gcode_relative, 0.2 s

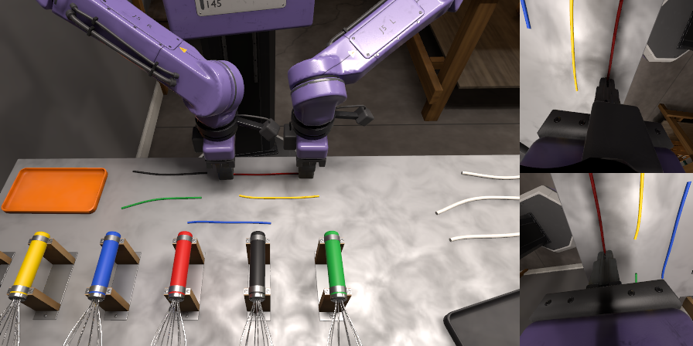R 473 -81 12, 0 0 -100, 99 -12 0, 2. L 495 73 12, 0 0 -100, -98 18 0, 2. Camera 903 -62 579, -59 6 -80, 15 99 -3

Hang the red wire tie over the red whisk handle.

T1 G91 G1 X-0.1 Y0.1 Z2.9 A0.0 B0.0 C0.0 S0.0
T2 G91 G1 X-0.1 Y0.0 Z3.1 A0.0 B0.0 C0.0 S0.1
